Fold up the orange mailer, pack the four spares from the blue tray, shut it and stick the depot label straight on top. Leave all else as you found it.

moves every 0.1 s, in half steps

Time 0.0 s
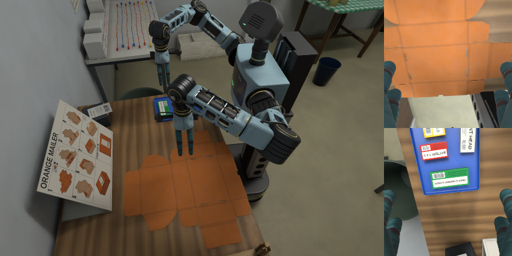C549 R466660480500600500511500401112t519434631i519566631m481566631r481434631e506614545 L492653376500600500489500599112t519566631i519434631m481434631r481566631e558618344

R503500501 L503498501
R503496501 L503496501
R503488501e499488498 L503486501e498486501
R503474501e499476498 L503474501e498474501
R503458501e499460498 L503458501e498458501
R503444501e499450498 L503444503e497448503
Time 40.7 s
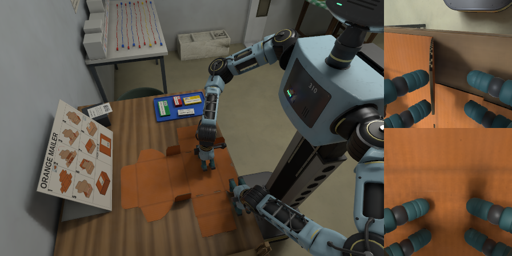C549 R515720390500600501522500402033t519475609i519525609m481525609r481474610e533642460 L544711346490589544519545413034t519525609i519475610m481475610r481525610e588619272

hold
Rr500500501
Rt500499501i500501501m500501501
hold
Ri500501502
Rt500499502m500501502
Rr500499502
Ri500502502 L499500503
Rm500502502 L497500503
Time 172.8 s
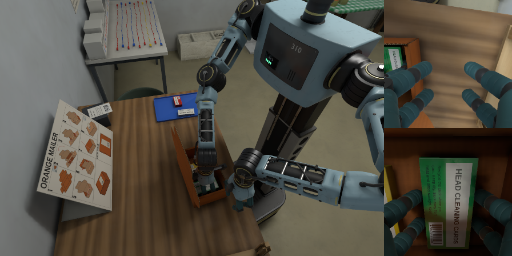C549 R512716359500600500533500405056t519464631i519537631m481536631r481464631e519627428 L537677329500600500532500405034t519525631i519475631m481475631r481525631e599593297

Rt500495500i500504500r500495500
Rm500502500
R501492502
R501454502e468482511
R499410504500502500500
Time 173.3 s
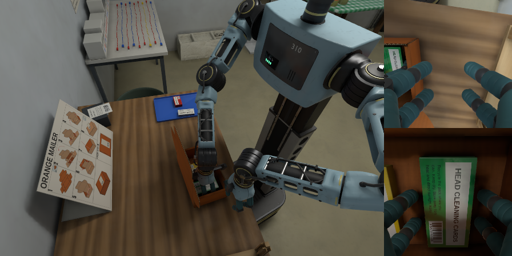C549 R512714359500600500533500405064t519460631i519540631m481540631r481459631e518627429 L537677329500600500532500405034t519525631i519475631m481475631r481525631e599593297

R497382516
R494378534502506499500
R488406570502514499500
R478438604502524499500
R472466632502530499500e441492627
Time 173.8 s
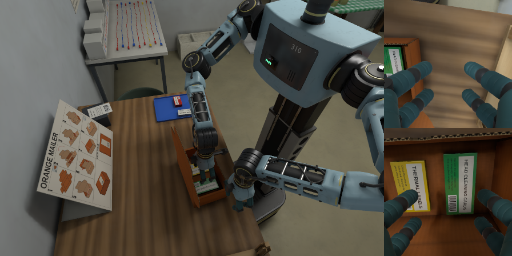C549 R510695367499600499527500404065t519460631i519540631m481540631r481459631e504621441 L537677329500600500532500405034t519525631i519475631m481475631r481525631e600593297

R469482646501534497500e451492637
R468490650501536497500e463488641
R469494652501538497500
R469494652502540499500
R469496652502540499500
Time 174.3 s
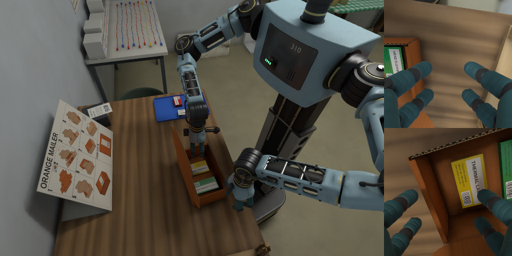C549 R504692395500600499503499400065t519460631i519540631m481540631r481459631e496619469 L537677329500600500532500405034t519525631i519475631m481475631r481525631e600593297

R468496650502544499500
R468498650502548499500
R467502648502556499500
R467504646502564499500
R469508639502572499500
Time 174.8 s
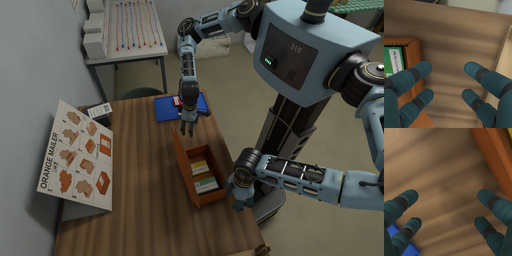C549 R497692423500600499469499405065t519460631i519540631m481540631r481459631e500613497 L537677329500600500532500405034t519525631i519475631m481475631r481525631e600593297

R470508630502576499500
R472512623502578499500
R472514619502580499500
R471518622502580499500
R470520624502580499500
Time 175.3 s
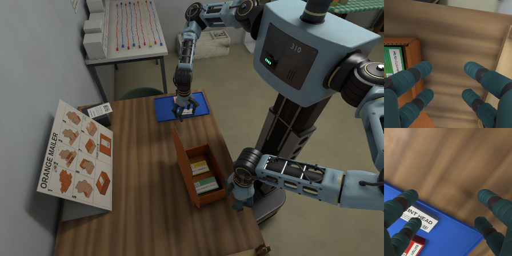C549 R490695448500600500425500434065t519460631i519540631m481540631r481459631e508605514 L537677329500600500532500405034t519525631i519475631m481475631r481525631e600593297

R467522629500576500500
R467526634500568500500
R467530640501554502500
R467536640501538502500
R468544637
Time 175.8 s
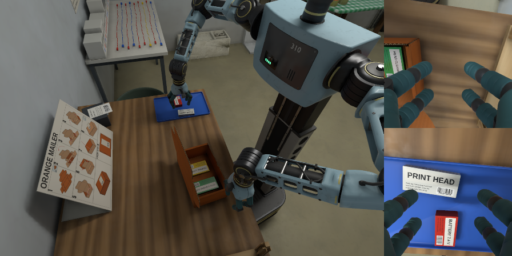C549 R484700471500600499405500470065t519460631i519540631m481540631r481459631e515596523 L537677329500600500532500405034t519525631i519475631m481475631r481525631e600593297

R469552628503510501500
R478540592
R488522553
R497508522
hold
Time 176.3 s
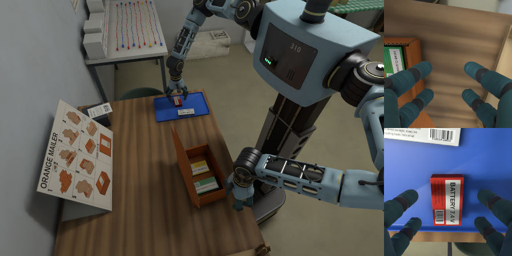C549 R479708491500600500403500476065t519460631i519540631m481540631r481459631e517595524 L536677329500600500532500405034t519525631i519475631m481475631r481525631e599593297

hold
hold
hold
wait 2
R503498497
hold
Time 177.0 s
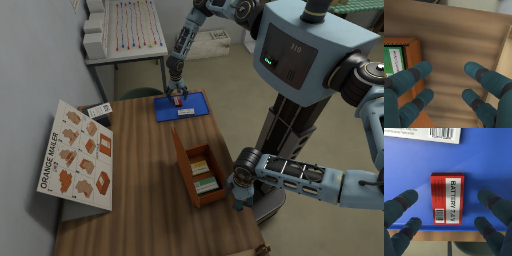C549 R479708491500600500403500476065t519460631i519540631m481540631r481459631e517595524 L536677329500600500532500405034t519525631i519475631m481475631r481525631e599593297

hold
hold
hold
R503512501t500503500i500496500m500497500r500504500
R503524501t500508499i500488499m500489499r500512499
R503534503t500503500i500495500m500495500r500505500
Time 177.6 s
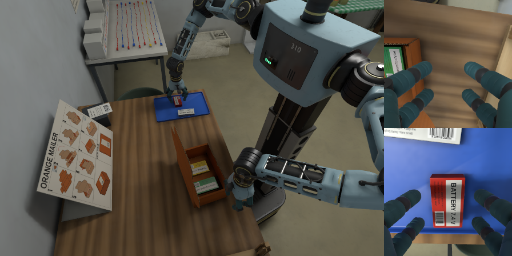C549 R479710491500600500403500476054t519464630i519534631m481535631r481465631e516596523 L536677329500600500532500405034t519525631i519475631m481475631r481525631e599593297

R501536504t500509499i500487498m500486498r500514498
R501526504500502500500t500498501i500504501m500503501r500496501
R503516501r500495501
Ri500507501m500507501
R502500499
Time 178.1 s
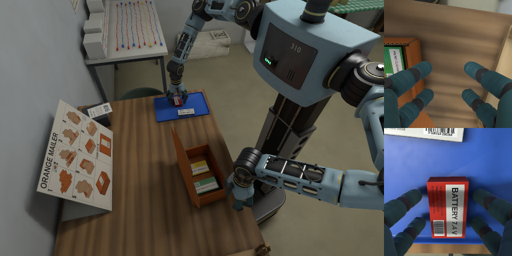C549 R479714491500600500403500477057t519463631i519536631m481536631r481464631e515599522 L536677329500600500532500405034t519525631i519475631m481475631r481525631e599593297

hold
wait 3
Rt500505500i500495500m500495500r500505500
hold
Rt500505500i500495500m500495500r500505500
Rt500505500i500495500m500495500r500505500
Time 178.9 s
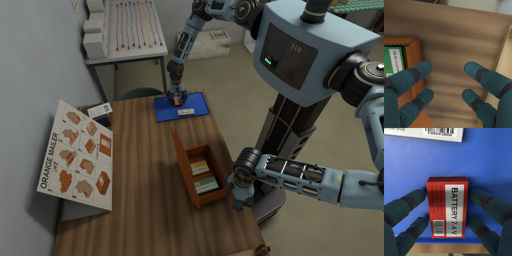C549 R479714491500600500403500477048t519468631i519532631m481532632r481468631e515599522 L536677329500600500532500405034t519525631i519475631m481475631r481525631e599593297

Rt500505500i500495500m500494500r500505500
Rt500505500i500494500m500494500r500505500
Rt500506500i500494500m500494500r500506500
Rt500501500i500494500m500499500r500506500
Rt500504498i500494498m500493498r500506498
Rt500510497i500485495m500484495r500515496
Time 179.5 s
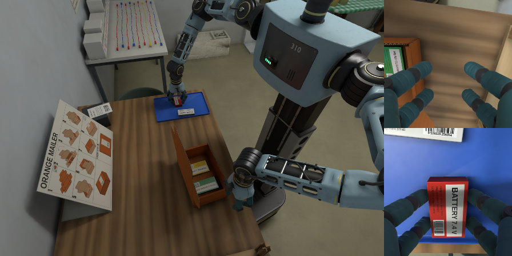C549 R479714491500600500403500477039t519472631i519527632m481528632r481473632e515599522 L536677329500600500532500405034t519525631i519475631m481475631r481525631e599593297

Rt500516495i500477492m500475492r500523492
Ri500476492m500475492r500524492
R502486499t500516496
R502464499
R506444485
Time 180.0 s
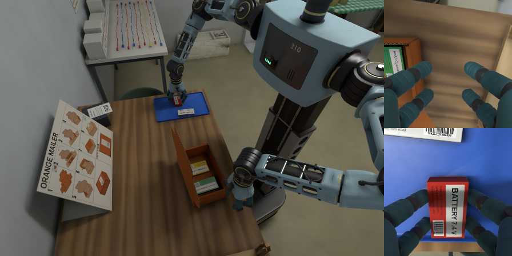C549 R479713491500600500403500477036t519474631i519526631m481526631r481474631e516598523 L536677329500600500532500405034t519525631i519475631m481475631r481525631e599593297

R512434460
R521436430500498500500
R528444400500496500500
R533454379500488500500
R536462368500474500500e470524474
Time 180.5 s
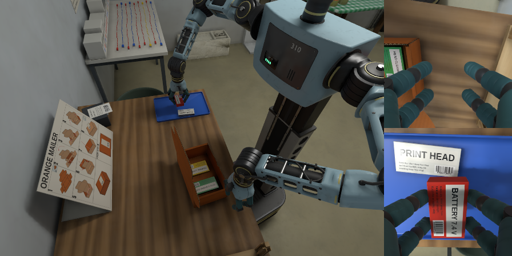C549 R483701477500600500403500475036t519474631i519526631m481526631r481474631e516595523 L536677329500600500532500405034t519525631i519475631m481475631r481525631e599593297

R535466366500458500500e465536465
R535468366498442501500e460540456
R535470372499432498500
R533474377499426498500
R531478384500424500500
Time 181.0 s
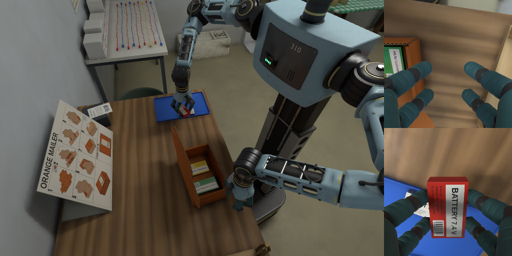C549 R489695452500600501419500441036t519474631i519526631m481526631r481474631e509603515 L536677329500600500532500405034t519525631i519475631m481475631r481525631e599593297

R531480386498422501500
R531482384498422501500
R532484382498422501500
R534488375500426500500
R538490369500430500500e460540387
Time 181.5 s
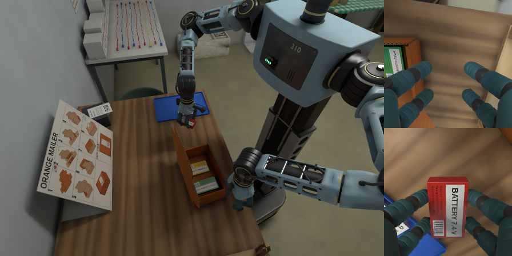C549 R495692429500600500460500408036t519474631i519526631m481526631r481474631e501612500 L536677329500600500532500405034t519525631i519475631m481475631r481525631e599593297

R539494365500438500500e465538377
R540494362498444501500e471532370
R540496362498450501500
R540496360498454501500
R540498362498458501500
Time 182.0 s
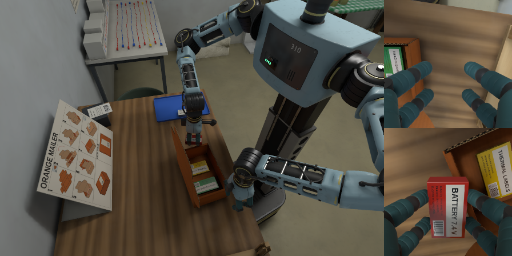C549 R502692401500600501498501400036t519474631i519526631m481526631r481474631e496619475 L537677329500600500532500405034t519525631i519475631m481475631r481525631e600593297

R540498360498460501500
R542498361498462501500
R542498361498466501500
R542500361498470501500
R540500362496472501500
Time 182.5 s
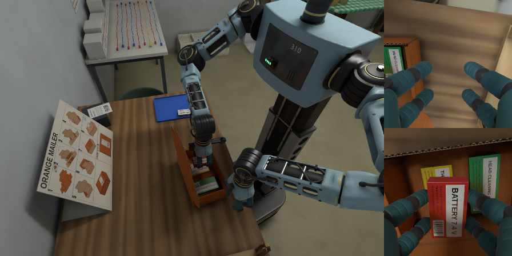C549 R510692374501600501523501403036t519474631i519526631m481526631r481474631e501621448 L537677329500600500532500405034t519525631i519475631m481475631r481525631e600593297

R535500385496478501500
R524498427
hold
hold
hold
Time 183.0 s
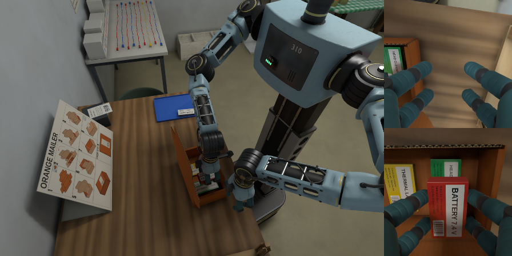C549 R515692359500600500532500405036t519474631i519526631m481526631r481474631e508621434 L537677329500600500532500405034t519525631i519475631m481475631r481525631e599593297

hold
hold
hold
hold
R500498506e497494497
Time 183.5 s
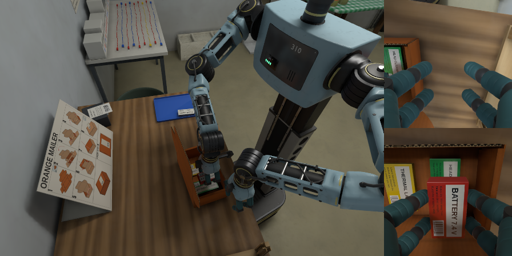C549 R515692358500600500532500405036t519474631i519526631m481526631r481474631e508621434 L537677329500600500532500405034t519525631i519475631m481475631r481525631e600593297

hold
R499498504500500500500
hold
hold
hold
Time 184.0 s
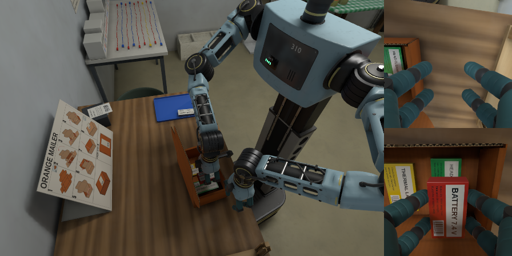C549 R515692359500600500532500405036t519474631i519526631m481526631r481474631e507620434 L537677329500600500532500405034t519525631i519475631m481475631r481525631e600593297

R494530502
R487562500
R487582498
R489584499
R494572500
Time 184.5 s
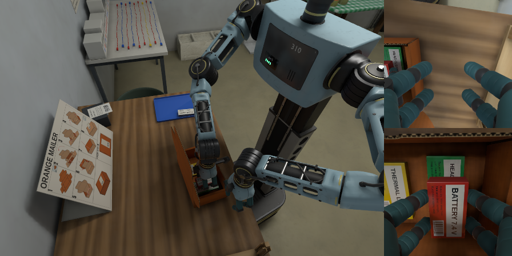C549 R513702358500600500532500405036t519474631i519526631m481526631r481474631e512623431 L537677329500600500532500405034t519525631i519475631m481475631r481525631e600593297

R499558503
R499536503
R499520504
hold
hold
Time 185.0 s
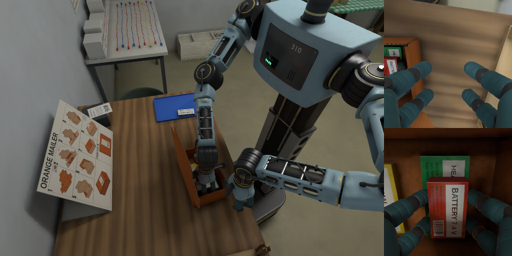C549 R512711358500600500532500405036t519474631i519526631m481526631r481474631e516626429 L537677329500600500532500405034t519525631i519475631m481475631r481525631e600593297

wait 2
Rt500511497i500482494m500482494r500518494
Rt500504500i500494499m500494499r500506499
Rt500499500i500501500m500501500r500499500
Rt500497500i500503500m500503500r500497500
Rt500495500i500505500m500505500r500495500
Rt500483500i500517500m500517500r500483500
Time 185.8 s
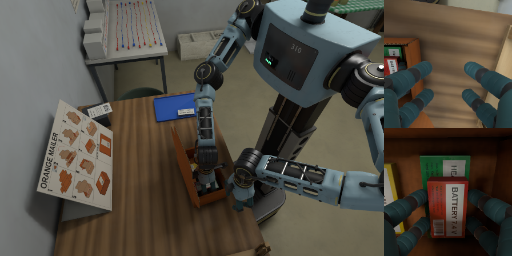C549 R512711358500600500532500405043t519470631i519530631m481529631r481470631e516626429 L537677329500600500532500405034t519525631i519475631m481475631r481525631e600593297

Rt500473500i500526500m500527500r500473500
Rt500474500i500528500m500528500r500472500
Rt500483499i500524498m500519499r500481499
Ri500517497m500512498
Ri500511497m500506499
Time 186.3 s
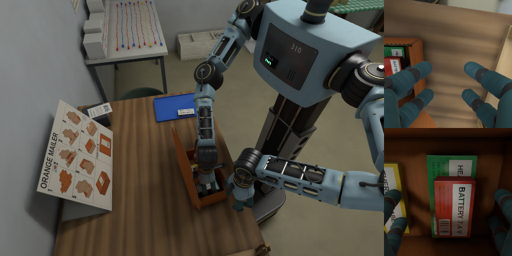C549 R512711358500600500532500405105t519440631i519561631m481560631r481440631e516626429 L537677329500600500532500405034t519525631i519475631m481475631r481525631e600593297

Rm500502500
R503490501m500499500
R503454501i500503499
R500414506i500502499m500499500
R493398530500506500500i500501499e436468547
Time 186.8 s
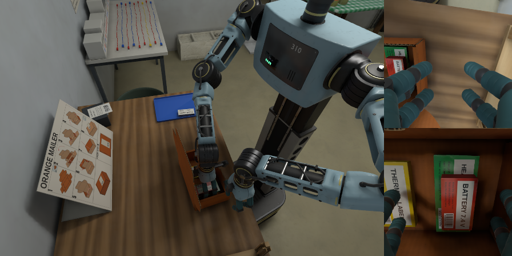C549 R512708358500600500532500405110t519439631i519565630m481561631r481439631e513624430 L537677329500600500532500405034t519525631i519475631m481475631r481525631e600593297

R486406558500512500500i500499500e428470568
R477434594502518499500i500496501
R471460622502524499500i500496501
R468478637501528497500i500496501
R467486646501532497500
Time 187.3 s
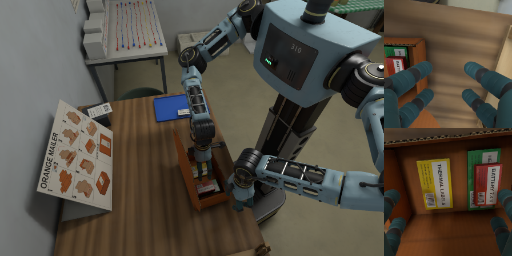C549 R508693374499600499521499402107t519439631i519562630m481561631r481439631e500621449 L537677329500600500532500405034t519525631i519475631m481475631r481525631e600593297

R467490648501534497500
R467494648502536499500
R469496647502538499500e491478636
R472498649502542499500
R474498648502548499500
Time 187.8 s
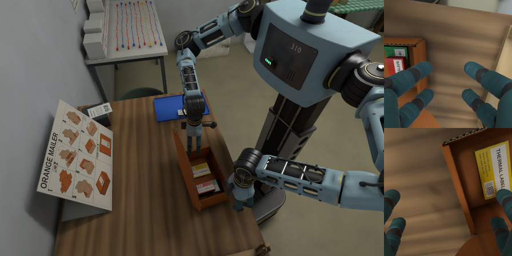C549 R501692402500600499496499400106t519439631i519561631m481561631r481439631e496618477 L537677329500600500532500405034t519525631i519475631m481475631r481525631e600593297

R478498647502556499500
R483502632502564499500
R486504615502572499500
R490510596501576497500
R492512583501578497500
